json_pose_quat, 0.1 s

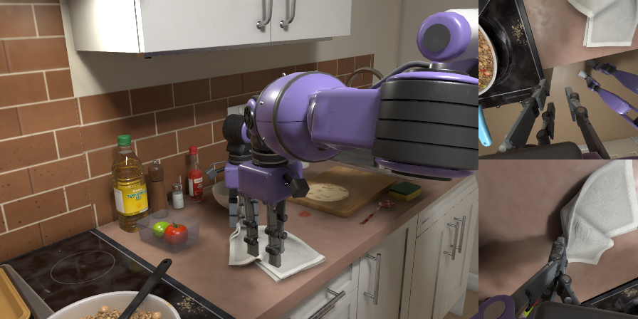R 561 -219 70, -1 0 -100, 6 100 0, 0. L 509 85 165, 0 0 -100, -71 -71 0, 30. Camera 551 791 562, 2 -95 -30, -100 -1 -4
{"right": {"position": [0.561, -0.219, 0.070], "rotation": [0.003, -0.032, -0.999, 0.001], "gripper": 0.000}, "left": {"position": [0.509, 0.085, 0.165], "rotation": [0.001, -0.924, 0.382, -0.001], "gripper": 0.030}}

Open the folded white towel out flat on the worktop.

{"right": {"position": [0.565, -0.244, 0.065], "rotation": [0.001, -0.203, -0.979, -0.001]}}
